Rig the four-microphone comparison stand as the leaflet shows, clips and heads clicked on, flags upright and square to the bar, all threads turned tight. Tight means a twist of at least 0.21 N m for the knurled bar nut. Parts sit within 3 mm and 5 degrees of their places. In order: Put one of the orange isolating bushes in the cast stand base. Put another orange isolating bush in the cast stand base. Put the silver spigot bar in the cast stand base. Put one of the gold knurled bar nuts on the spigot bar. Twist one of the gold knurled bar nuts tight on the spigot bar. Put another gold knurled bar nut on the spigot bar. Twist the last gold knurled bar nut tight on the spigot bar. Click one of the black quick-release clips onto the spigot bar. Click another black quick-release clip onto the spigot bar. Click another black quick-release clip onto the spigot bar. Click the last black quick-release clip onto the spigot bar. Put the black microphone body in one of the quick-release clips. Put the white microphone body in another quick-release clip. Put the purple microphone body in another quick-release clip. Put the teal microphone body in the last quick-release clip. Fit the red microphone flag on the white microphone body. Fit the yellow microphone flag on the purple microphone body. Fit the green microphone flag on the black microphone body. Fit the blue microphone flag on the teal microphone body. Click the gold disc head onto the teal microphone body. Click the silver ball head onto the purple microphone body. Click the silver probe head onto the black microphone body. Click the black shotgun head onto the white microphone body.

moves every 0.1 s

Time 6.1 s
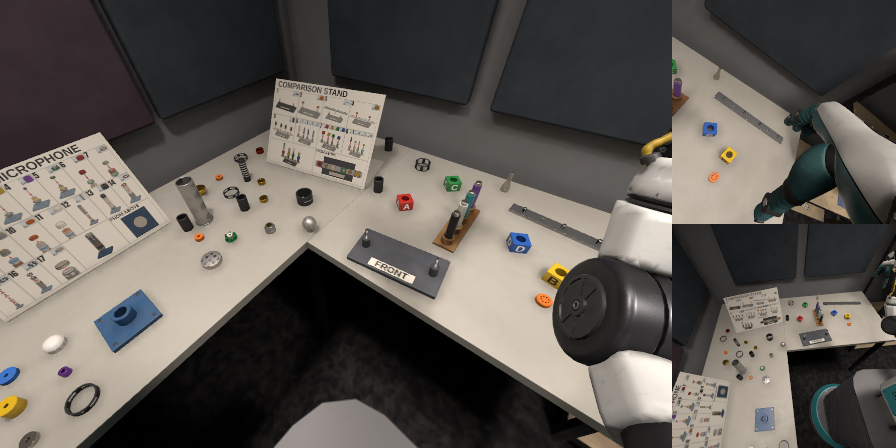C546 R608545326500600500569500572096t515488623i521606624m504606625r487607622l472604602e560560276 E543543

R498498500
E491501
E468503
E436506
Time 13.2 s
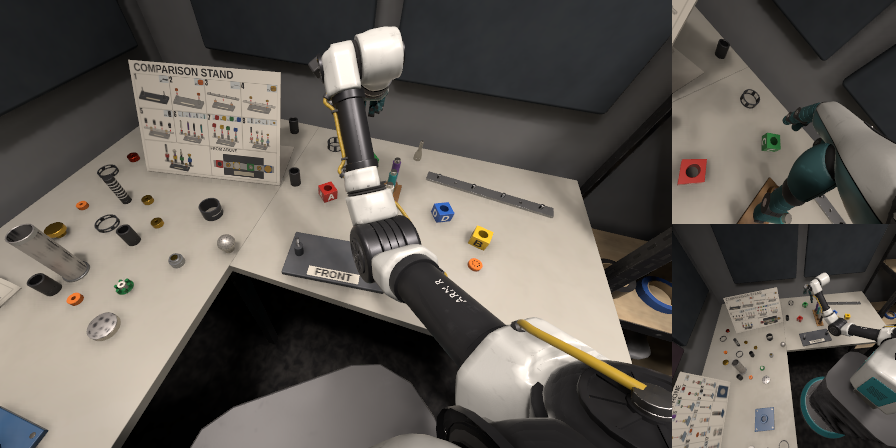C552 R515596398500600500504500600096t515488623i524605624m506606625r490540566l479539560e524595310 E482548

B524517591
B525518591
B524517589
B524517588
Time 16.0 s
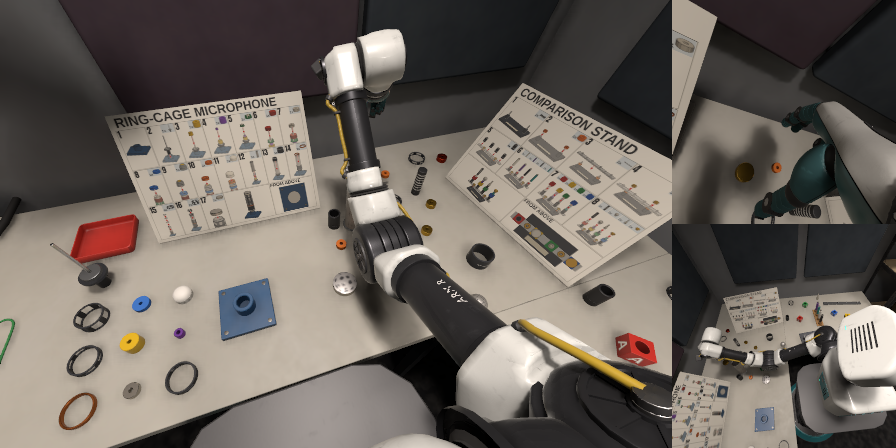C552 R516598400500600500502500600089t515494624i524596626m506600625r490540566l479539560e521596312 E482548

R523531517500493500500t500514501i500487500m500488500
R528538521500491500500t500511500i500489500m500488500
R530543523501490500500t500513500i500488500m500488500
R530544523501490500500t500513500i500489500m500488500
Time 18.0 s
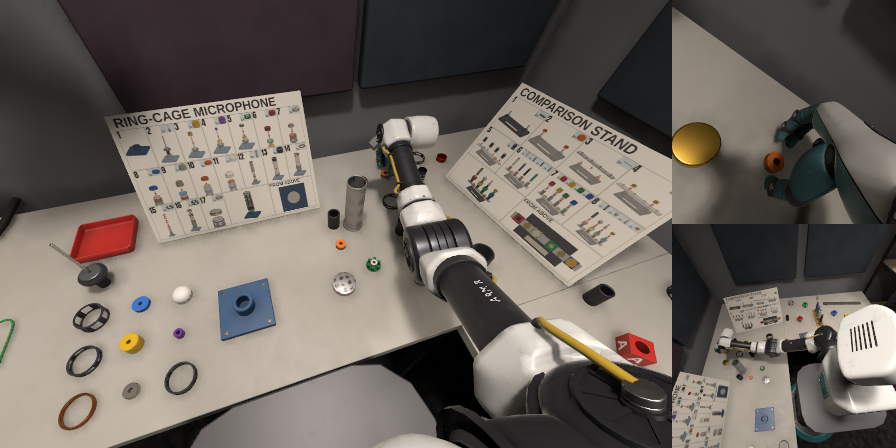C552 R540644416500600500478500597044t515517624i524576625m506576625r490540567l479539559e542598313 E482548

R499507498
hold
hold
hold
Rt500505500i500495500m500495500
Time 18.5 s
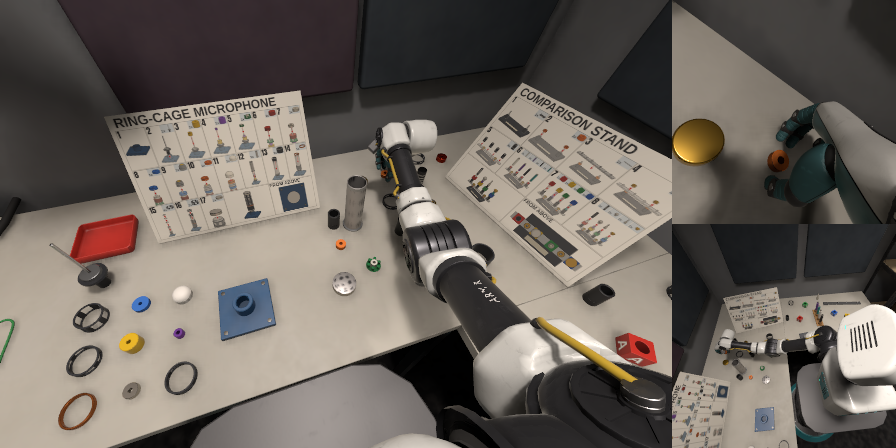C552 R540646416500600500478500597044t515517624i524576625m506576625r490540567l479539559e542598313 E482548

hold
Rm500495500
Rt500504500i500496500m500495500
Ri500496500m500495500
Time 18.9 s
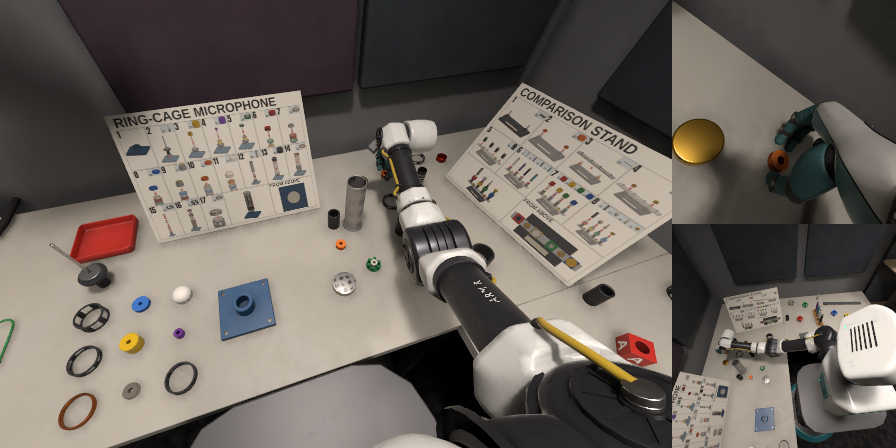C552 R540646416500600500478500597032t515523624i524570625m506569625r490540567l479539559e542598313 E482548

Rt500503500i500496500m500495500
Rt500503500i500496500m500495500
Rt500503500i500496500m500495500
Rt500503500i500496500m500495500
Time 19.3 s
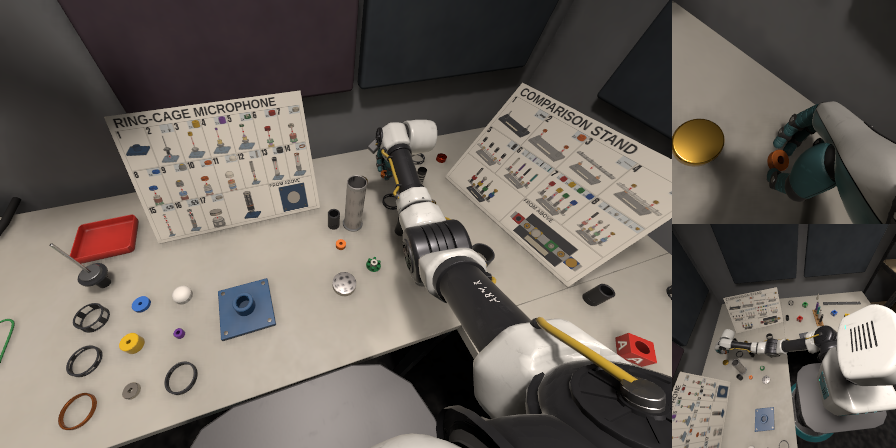C552 R540646416500600500478500597023t515526624i524565625m506563626r490540567l479539559e542598313 E482548

Rt500504500i500495500m500494500
Rt500499500i500495500m500500499
Ri500495500
Ri500495500
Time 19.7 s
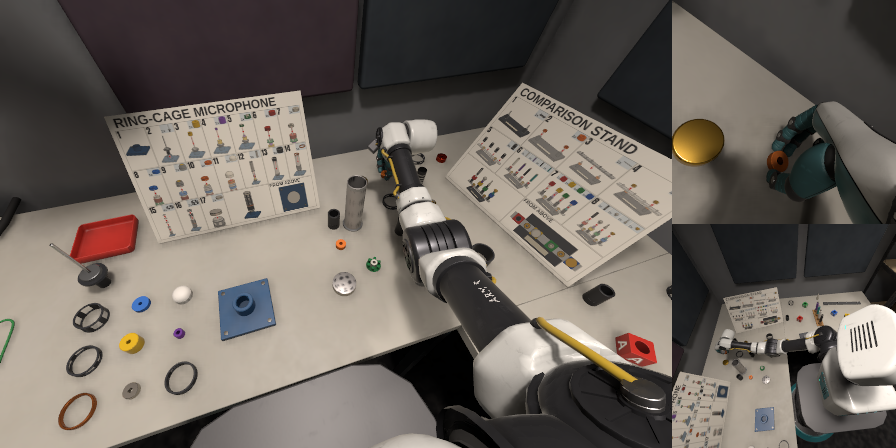C552 R540645416500600500478500597022t515524624i524560626m506563625r490540567l479539559e542598313 E482548

Rt500506499i499499499m500497499r500500499
Rt501512498i499498499m500494499r500500497l500501498
Rt501511498i499499499l501500497
R499497498t501511498i499496499r500500497l501500497
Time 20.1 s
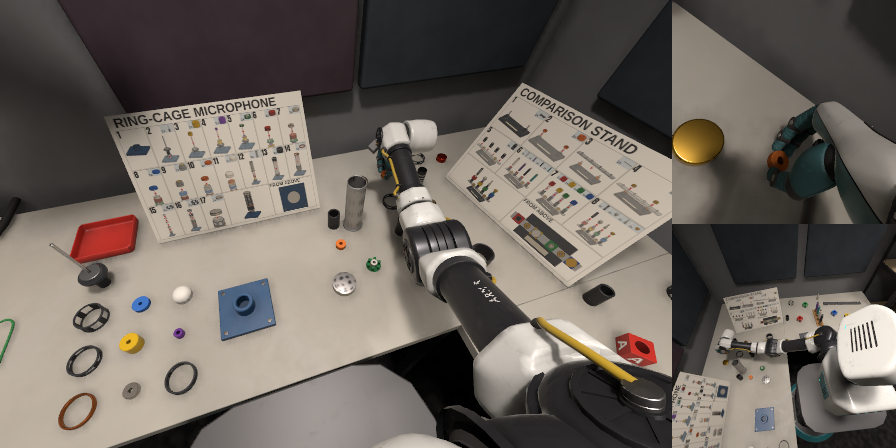C552 R540645416500600500478500597019t516527624i524560625m506562625r490540564l479539557e542598313 E482548

R499495498t500511497i499495498m500494497r500500497l501500498
R499489499t500512497m500493497r500500497l500500498
R500480499r500500497l500500498
R504470497500502500500r500500497l500500498
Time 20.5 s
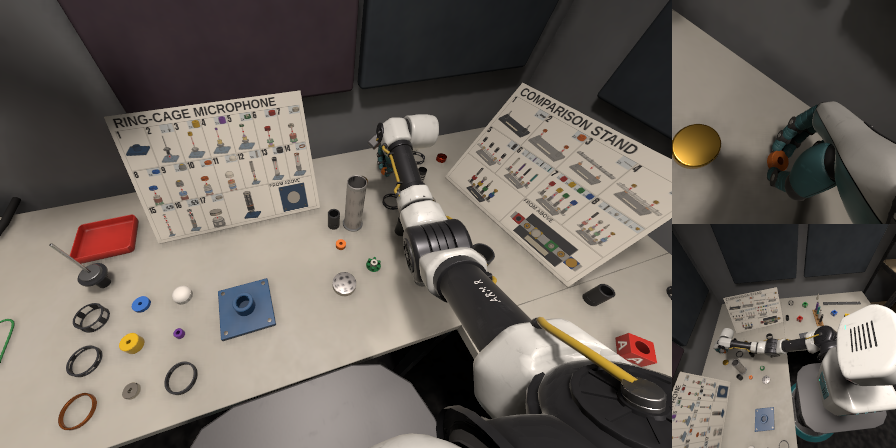C552 R540641416500600500478500597019t516527624i523560625m506561625r490540561l479539555e542598313 E482548

R511463492500506500500l500501498
R520457487500510500500r500501497l500501498
R528452483500515500500t500513497l500501498
R534452480500518500500t500515496i499494498m500492497
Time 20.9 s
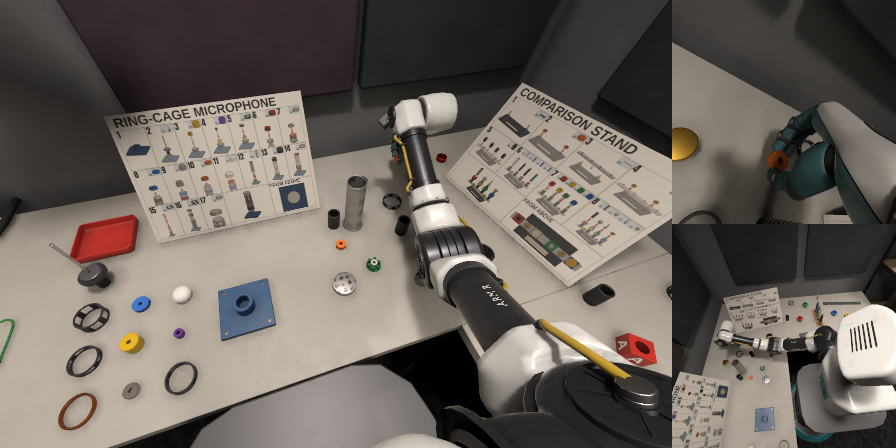C552 R548625411500600501493500600018t515527624i523560625m506561625r490541558l479540552e547600311 E482548

R538456478500520500500t501516496i499493498m499491497r499501499l500501499
R540463477499521500500t501517495m499491496l500501499
R540470477499521500500r500501499
R540480477499521500500m500491496r500501499
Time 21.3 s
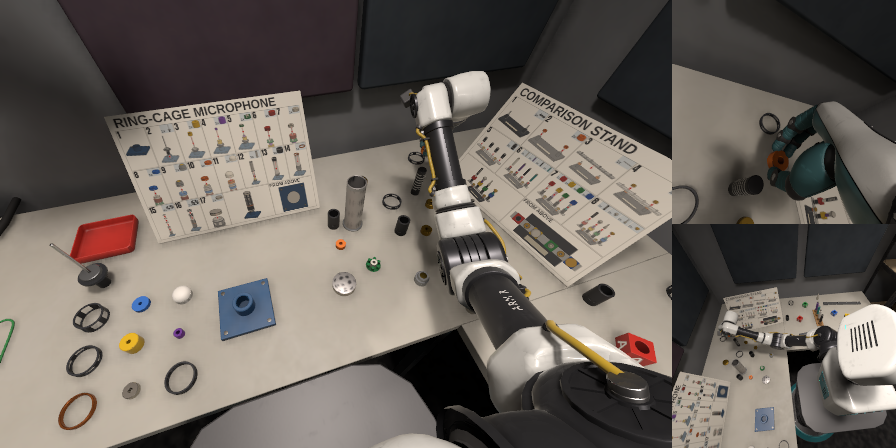C552 R563612403500600500520500598018t516528624i524560625m506561625r490542557l478542551e557601309 E482548

R541489477500522500500
R541498477500522500500
R540505478500522500500t500514496i499494498r500501499
R537510479499520500500t500511497i499495498m500493497
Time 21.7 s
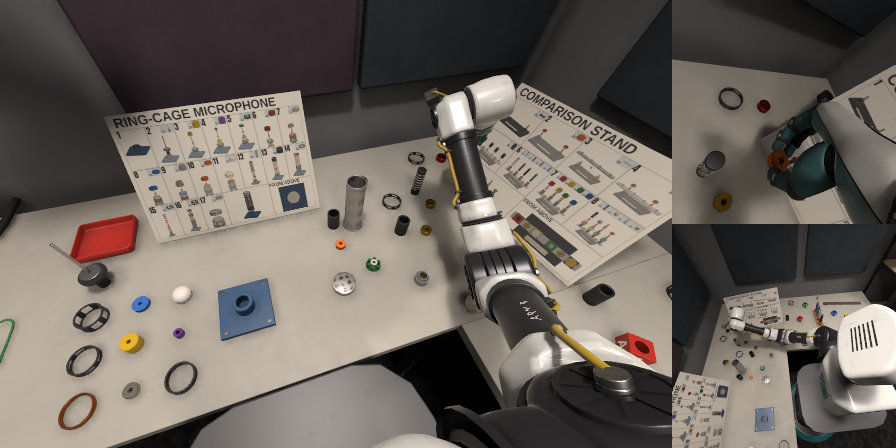C552 R579613395500600501547500588018t516528624i524560625m506561625r490543556l478542551e567603303 E482548

R531511482499516500500
R521509487500511500500i499496499
hold
hold
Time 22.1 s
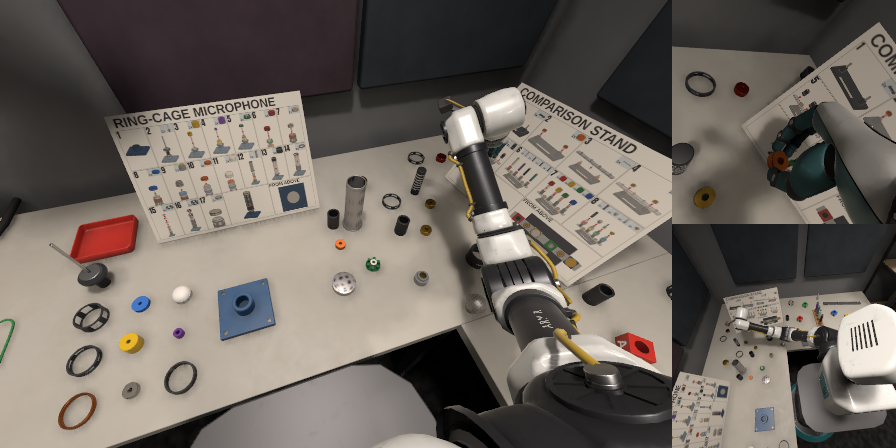C552 R586616391500600501558500581018t515527624i524560625m506561625r490543556l478542551e574604298 E482548

hold
hold
hold
B499505497
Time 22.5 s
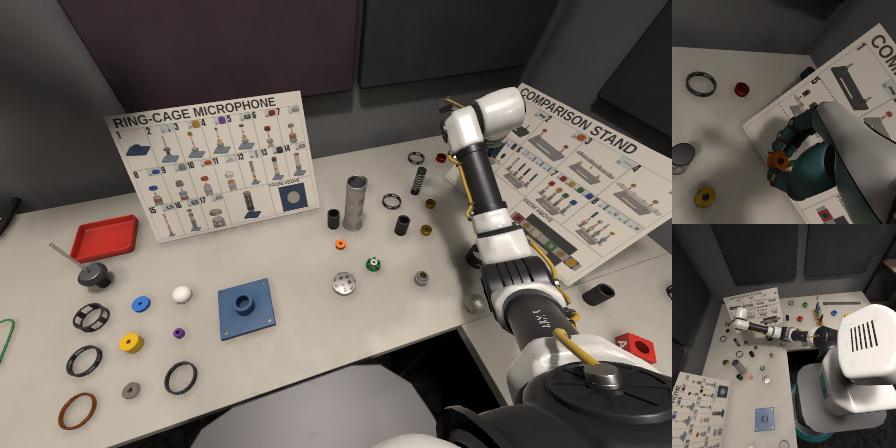C552 R586616391500600500558500582018t515527624i524560625m506561625r490543556l478542551e574604299 E482548

B496513491
B493524484
B491533477
B488542471
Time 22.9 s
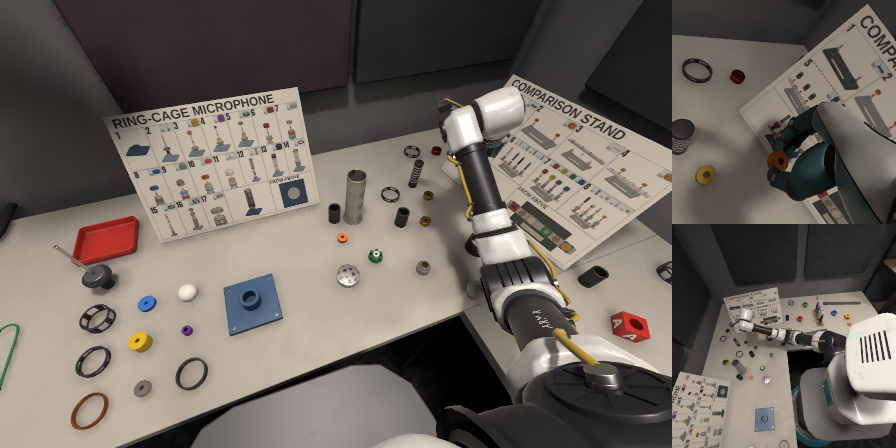C552 R585616390500600500558500582018t515527624i524560625m506561625r490543556l478542551e574605300 E482548

B486549466
B485556462
B485560458
B484563456
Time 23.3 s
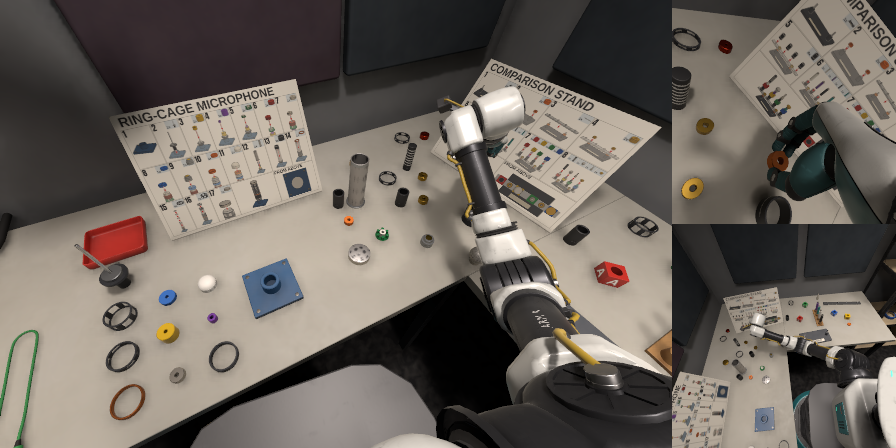C552 R585616391500600500558500582018t515527624i524560625m506561625r490543556l478542551e575605302 E482548

B483564455
B483565455
B484562457
B485559459
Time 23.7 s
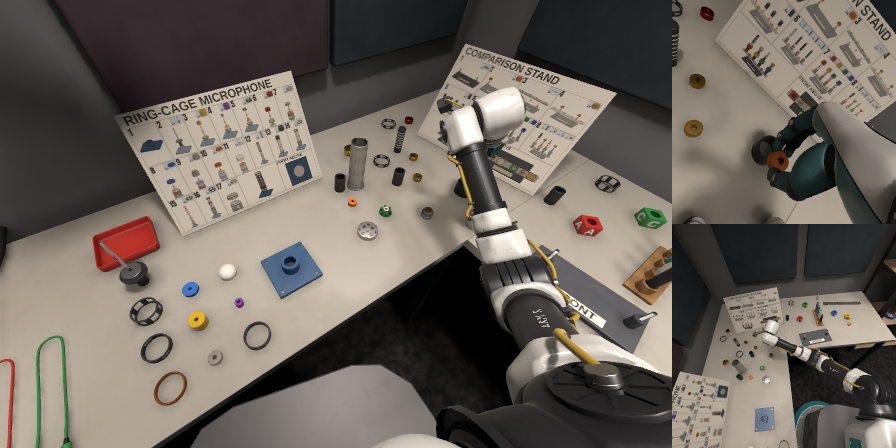C552 R586616391500600500558500582018t515527624i524560625m506561625r490543556l478542551e575604302 E482548

B486554463
B487547468
B489540473
B491531478
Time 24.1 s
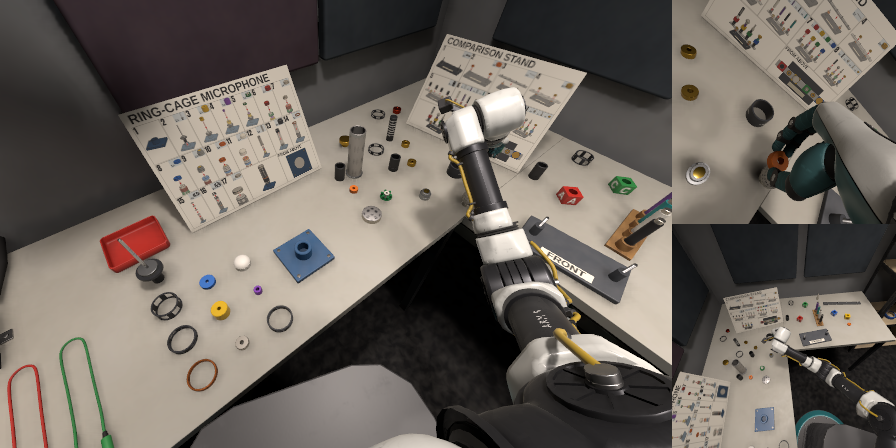C552 R586616391500600501558500582018t515527624i524560625m506561625r490543556l478542551e576604301 E482548

B494520486
B497510493
hold
hold
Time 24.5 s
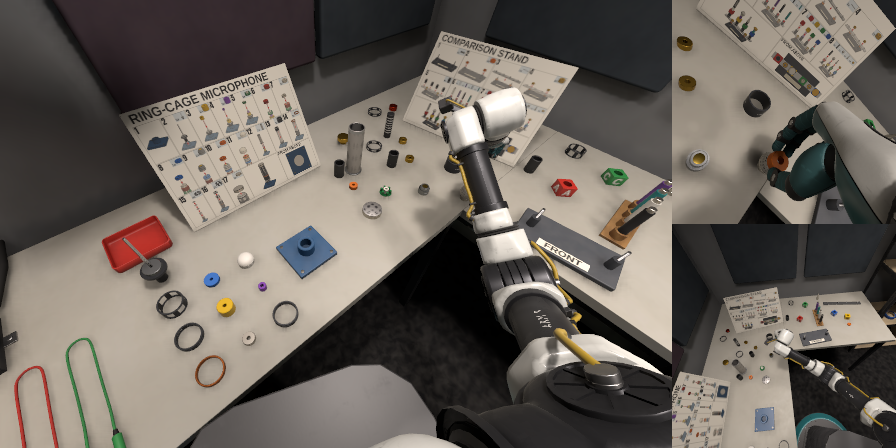C552 R586616391500600500558500582018t515527624i524560625m506561625r490543556l478542551e574604299 E482548

hold
hold
hold
hold
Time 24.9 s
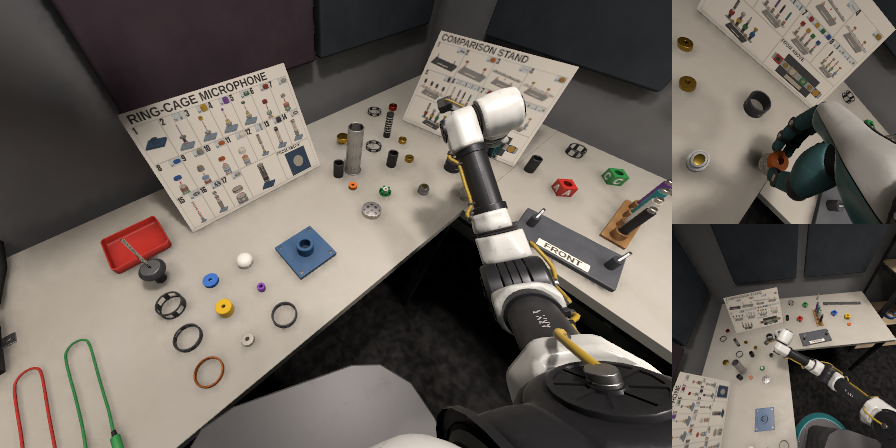C552 R586616391500600500558500582018t515527624i524560625m506561625r490543556l478542551e574604299 E482548

hold
hold
hold
hold
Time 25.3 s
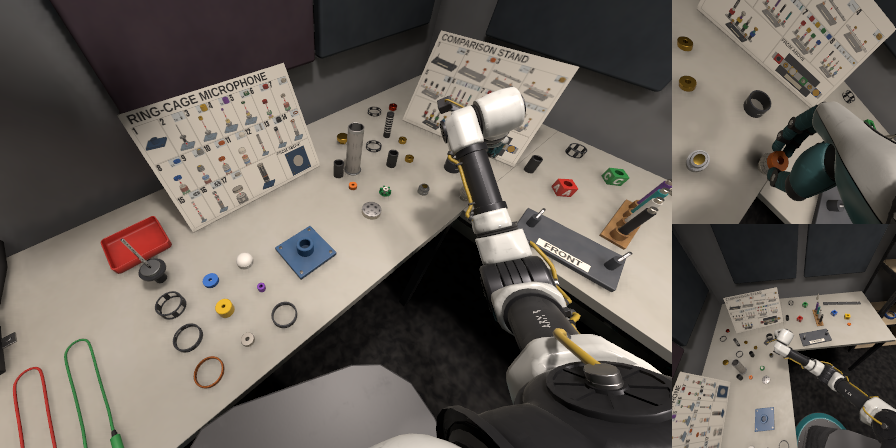C552 R586616391500600500558500582018t515527624i524560625m506561625r490543556l478542551e574604299 E482548

R511498492500506500500
R523499485500513500500
R534499479500518500500
R537499477500520500500t499511497m500492496
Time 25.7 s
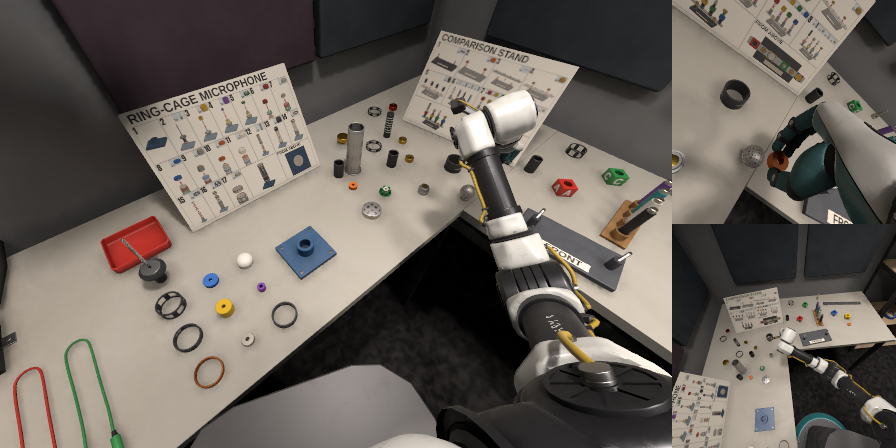C552 R595617386500600500571500571018t515527624i524560625m506561625r490543556l478542551e579604296 E482548

R539499476500521500500
R540499476500522500500
R540499476500522500500
R540499476499522500500t500512497i500497499
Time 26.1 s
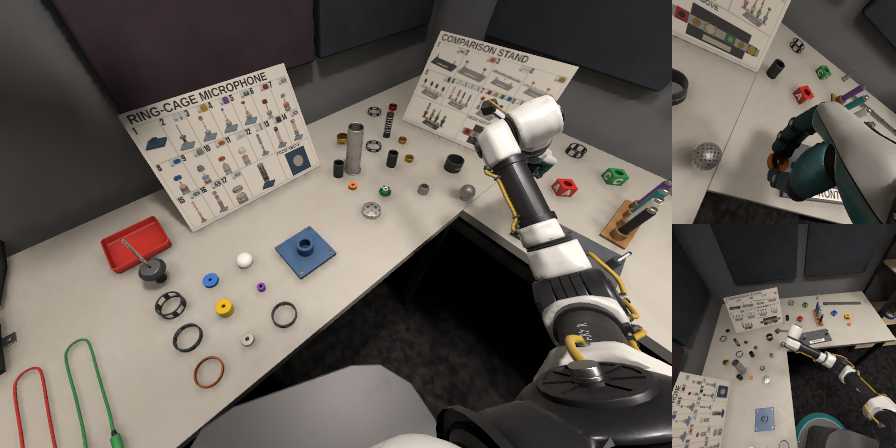C552 R610617377500600501588500548019t515526624i523559625m507560625r490543556l478542551e590599290 E482548

R540499476499522499500
R540499476499522499500
R539500476500521500500
R538502477500520500500
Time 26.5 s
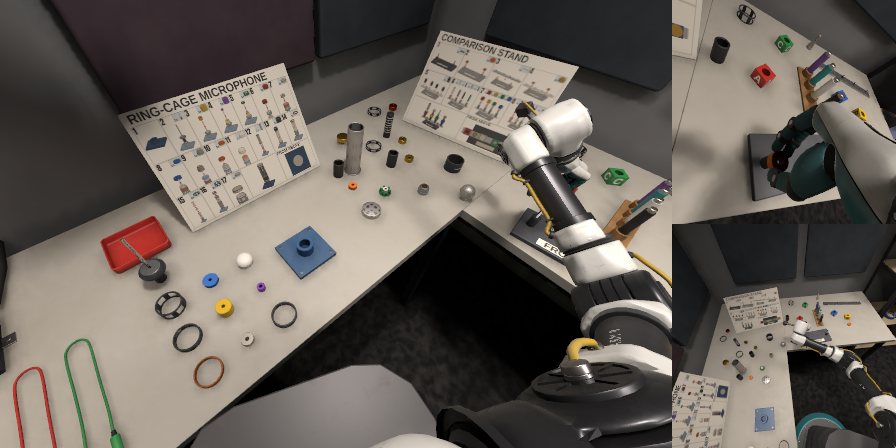C552 R625618368500600500598500521019t515527624i524559625m507561625r490543556l478542551e600592285 E482548

R527510483500515500500
R514517490500509500500
R504515495
hold
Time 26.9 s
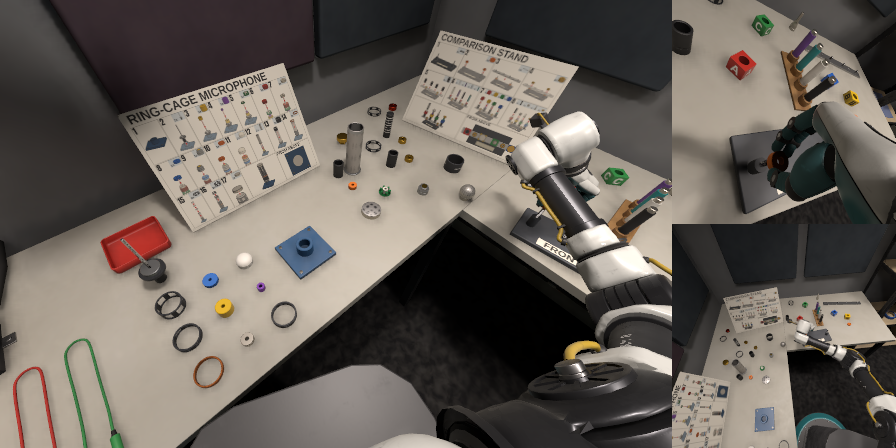C552 R631623365500600500600500510019t515527624i524559625m507561625r490543556l478542551e603591282 E482548

hold
hold
hold
R500500500499500500500
R501503500498500500500
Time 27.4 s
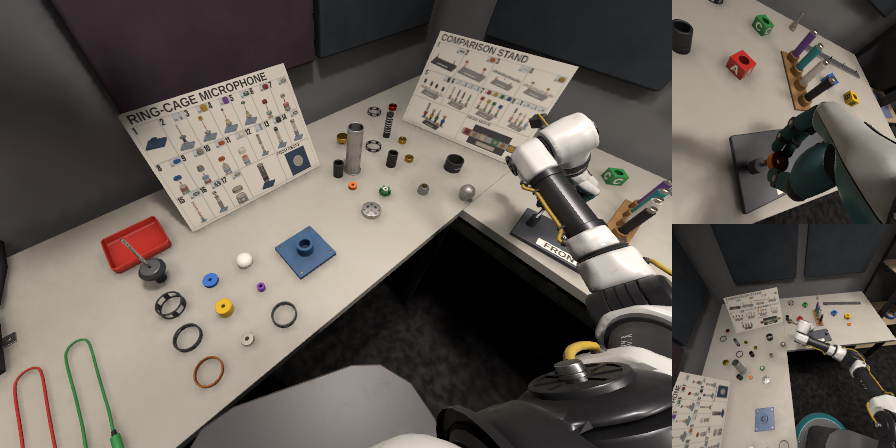C552 R631623365500600500600500510019t515527624i524559625m507561625r490543556l478542551e602591282 E482548

R501504500
R500503499
R500503499500500499500
R499505498
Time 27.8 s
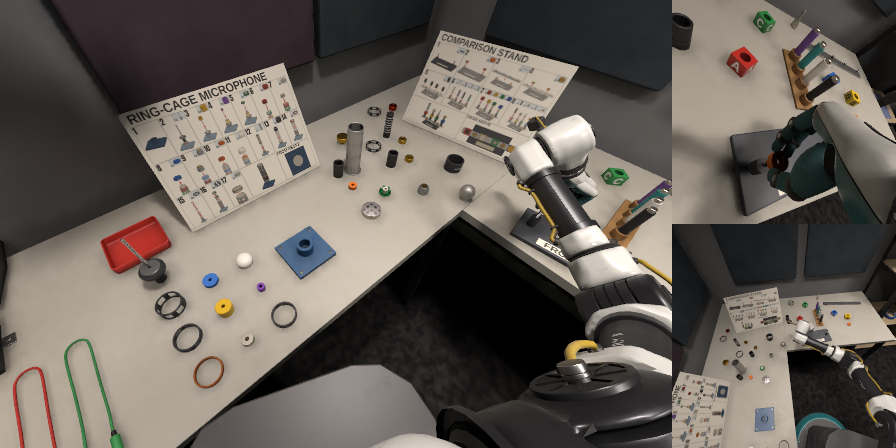C552 R632626365500600498600500510019t515527624i524559625m507561625r490543556l478542551e600593283 E482548

R499508499
R499511499t501512497i499498499
R499514499t501514497i499497499m499491497
R499513498t501512497m499492497
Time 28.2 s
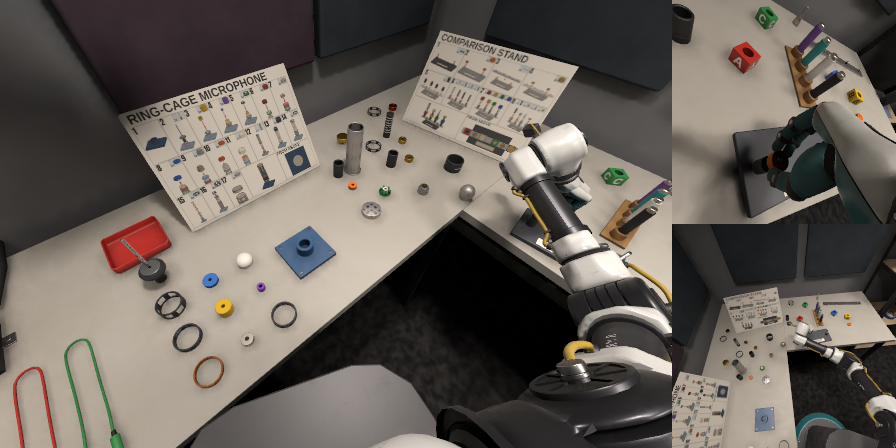C552 R632630365500600498600500510019t516527624i524560625m506561625r490543556l478542551e599595283 E482548

R499509498
R499505498
R499503499
R499502499
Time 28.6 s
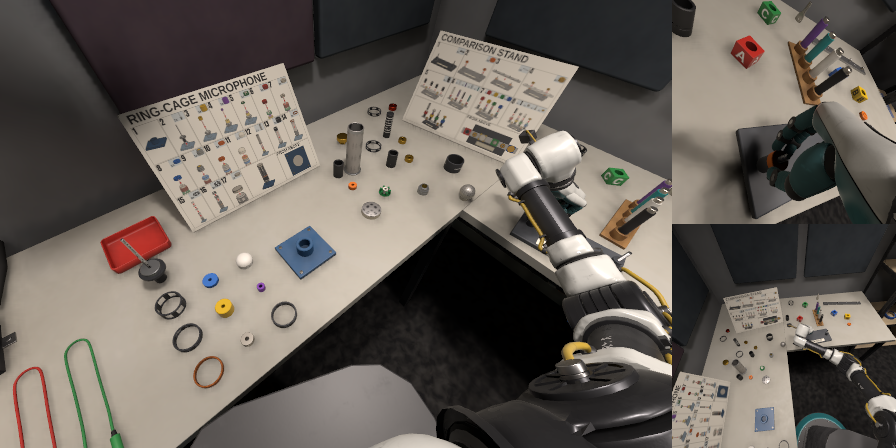C552 R632633365500600498600500510018t516527624i524560625m506561625r490543556l478542551e598597283 E482548

R499501499
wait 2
Rt500505499i500498499m500496498
Rt499500500i500499500m500499500
Rt500498500i500502500m500502500
Rt500496500i500504500m500504500
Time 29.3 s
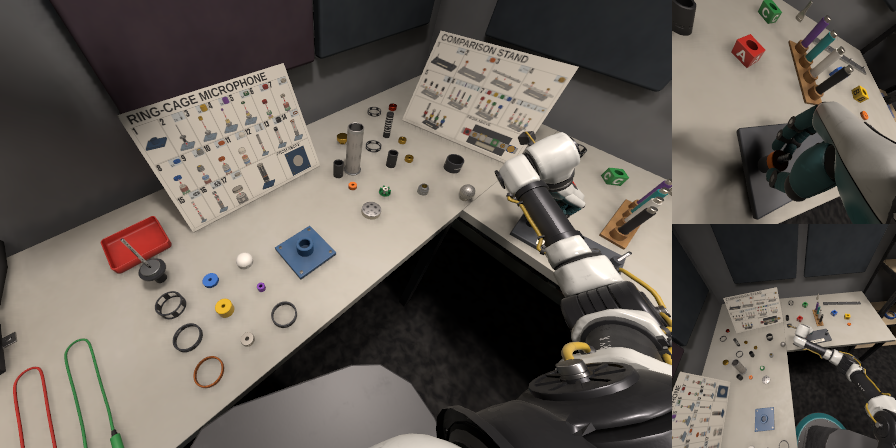C552 R632634365500600498600500510022t516525624i524561625m506562625r490543556l478542551e598597283 E482548

Rt500490500i501514500m500513500r500499502l500499501
Rt499489500i500515500m500515500r500497503l501497503
Rt499494500i499511500m500511500r500498506l501498505
Rt499499500i499504500m500504500r500499504
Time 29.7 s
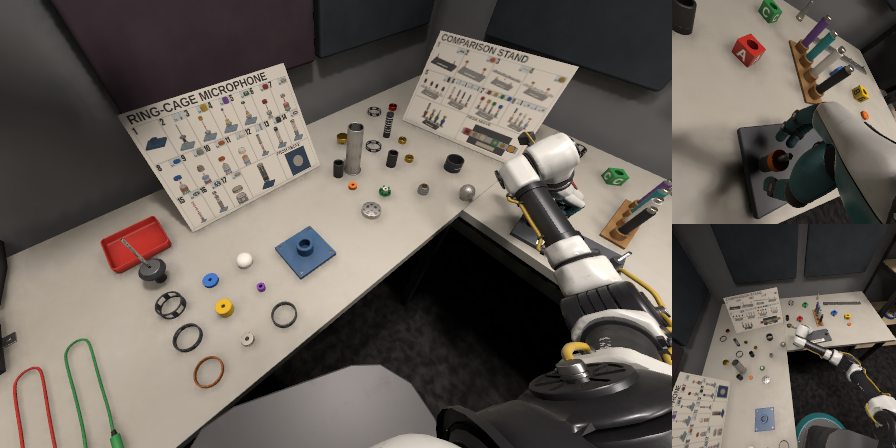C552 R632634365500600498600500510046t515516624i524576625m506577625r490540560l479539555e598597283 E482548

Rr500500503
Rr500500502l500501503
Rr500500502
Rr500500502l500500502
R499491499r500500502l500500501
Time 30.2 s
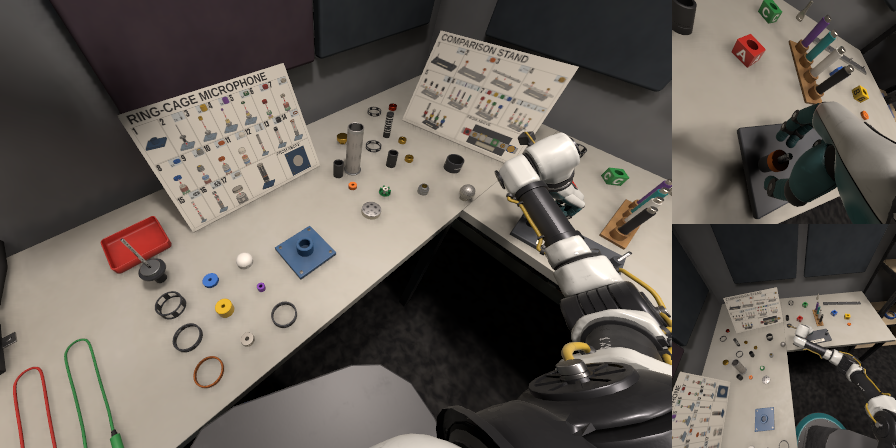C552 R632634365500600498600500510045t515517624i524576625m506577625r490540564l478540558e598597283 E482548

R499480499r500500502l500500501
R496470500500499500500r500500502l500500501
R491467502
R477473506500497500500
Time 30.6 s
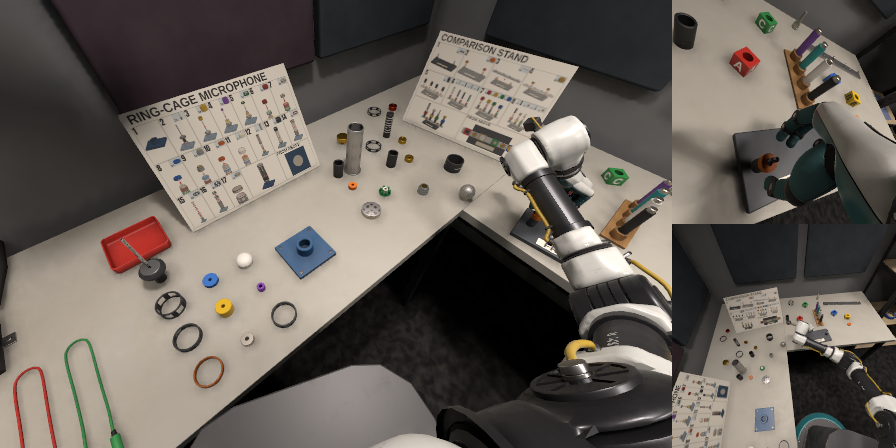C552 R630624366500600498599500511044t515517624i524576625m506577625r490540566l478540559e599594284 E482548

R460484511500495500500
R447493515500493500500l501499500
R441496517500492500500
R440496518500492500500
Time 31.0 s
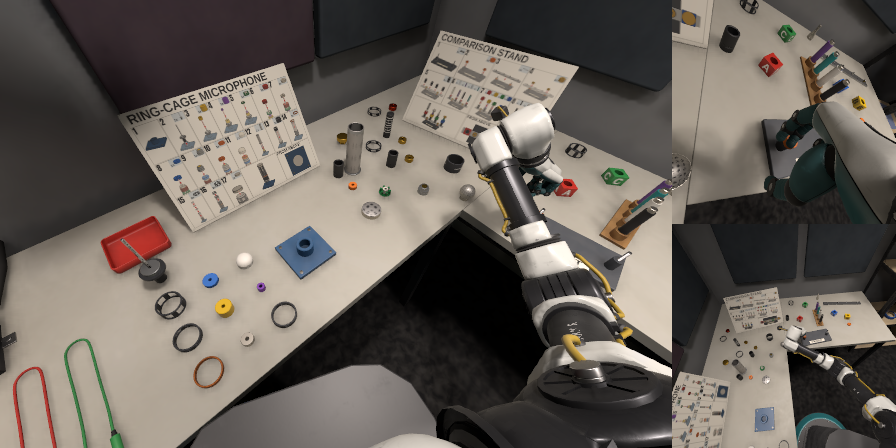C552 R611622372501600498598500520044t515517624i524576625m506577625r490540566l479539559e587601291 E482548

R441496517500493500500
R441497517500493500500
R441498517500493500500
R441499517501492500500
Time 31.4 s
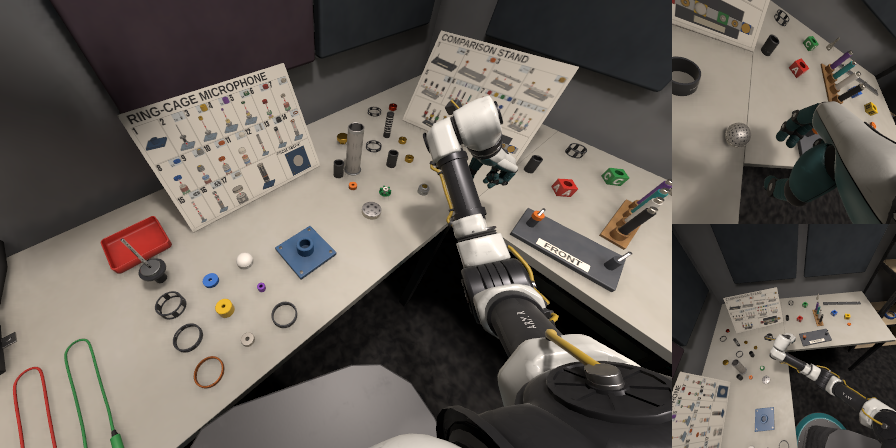C552 R588621379501600498596500529044t515517624i524576625m506577625r490540566l479539559e567608299 E482548

R442500517501492500500
R441501516501492500500
R442503516500493500500
R442504516500493500500
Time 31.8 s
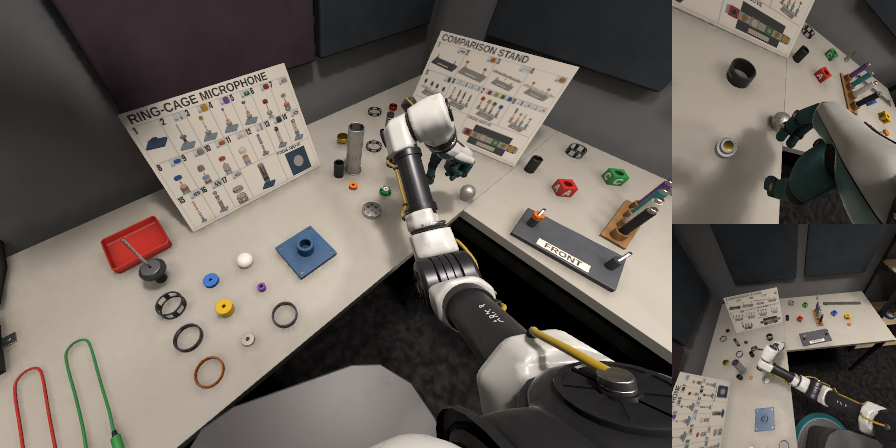C552 R567622386501600499592500538044t515517624i524576625m506577625r490540566l479539559e548609304 E482548

R442505517500493501500
R442506517501493501500
R442508517501492500500
R443509516501492500500
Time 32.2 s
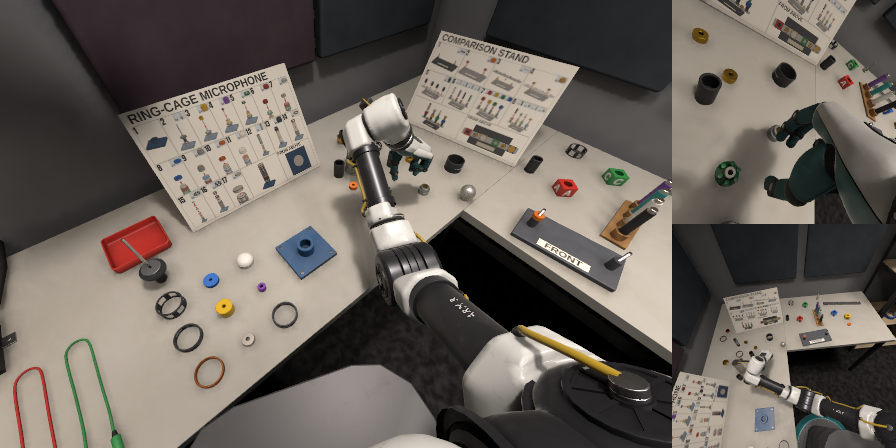C552 R545626393501600499588500547044t515517624i524576625m506577625r490540566l479539559e531606306 E482548

R443509516501493500500
R443509516501493501500
R443509516500493501500
R449507514500493501500
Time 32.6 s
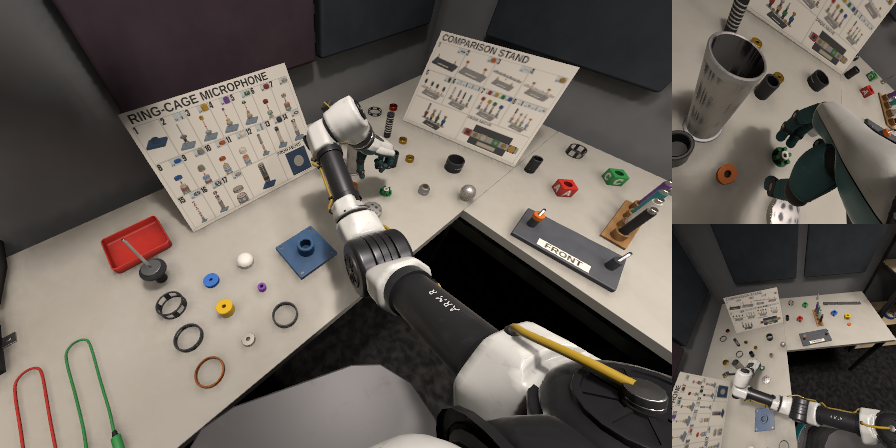C552 R523630399500600499583500555044t515517624i524576625m506577625r490540566l479539559e518600308 E482548

R459505511501495500500
R474503506501497500500
hold
R497498500
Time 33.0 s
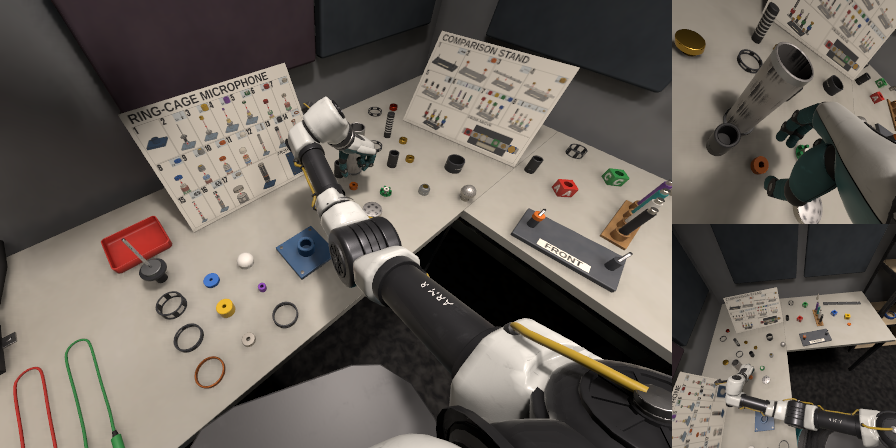C552 R515631402501600499581500558044t515517624i524576625m506577625r490540566l479539559e512594309 E482548

hold
hold
R500508499
R501518499
R501526498501500500500
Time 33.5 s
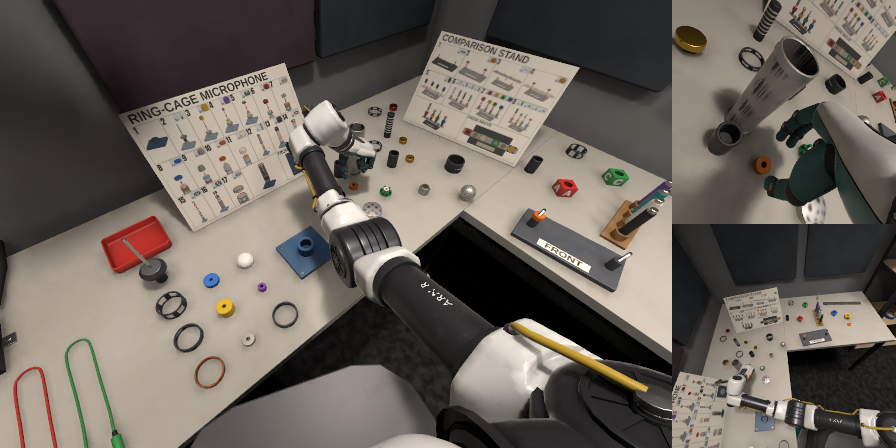C552 R515635402500600499581500558044t515517624i524576625m506577625r490540566l479539559e512594309 E482548

R501525499
R501523498
R500519498
R500511498
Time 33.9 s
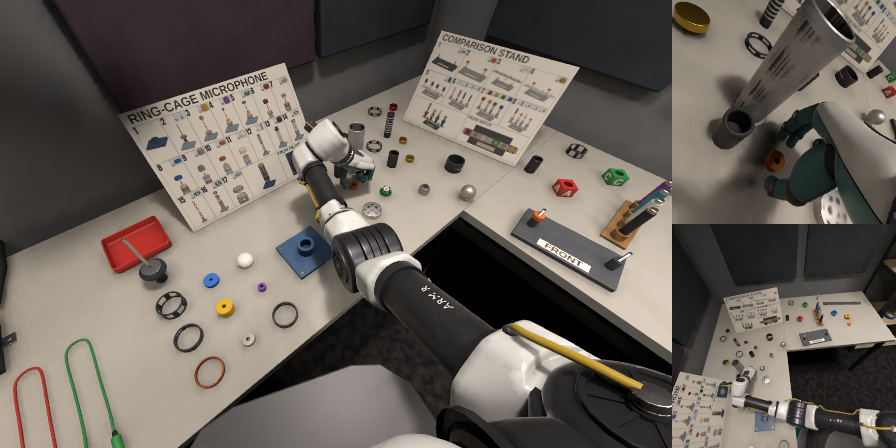C552 R515644402500600500581500558044t515517624i524576625m506577625r490540566l479539559e513596308 E482548

R499503499
hold
hold
hold
Rt500505500i500495500m500495500
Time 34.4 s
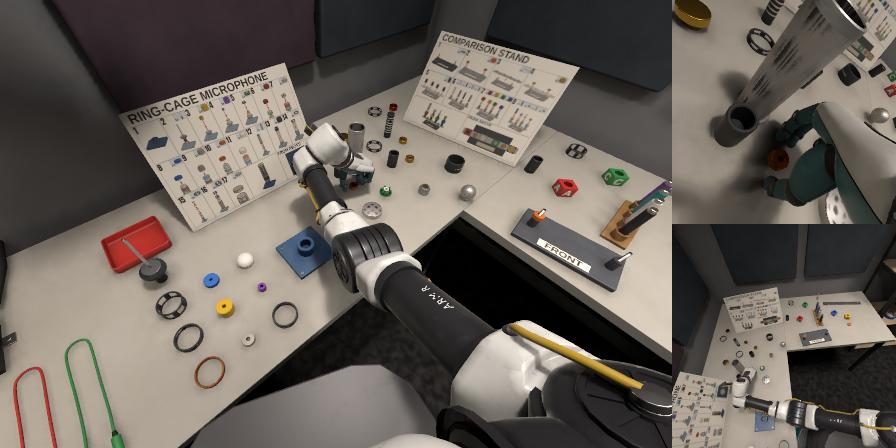C552 R515646402500600500581500558044t515517624i524576625m506576625r490540566l479539559e513596308 E482548

hold
Rt500505500i500495500
Rt500504500i500495500m500495500
Rt500504500i500495500
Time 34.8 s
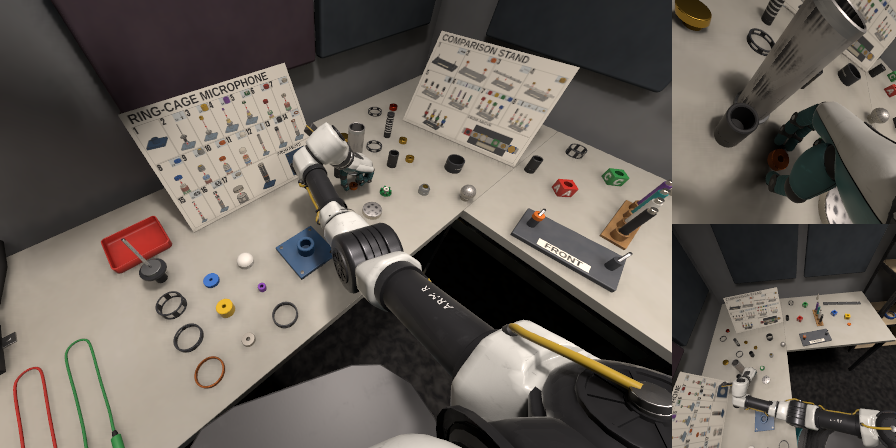C552 R515645402500600500581500558032t515523624i524569625m506570625r490540566l479539559e513596308 E482548

Rt500504500i500495500m500495500
Rt500504500i500495500m500495500
Rt500505500i500495500m500495500
Rt500505500i500495500m500495500
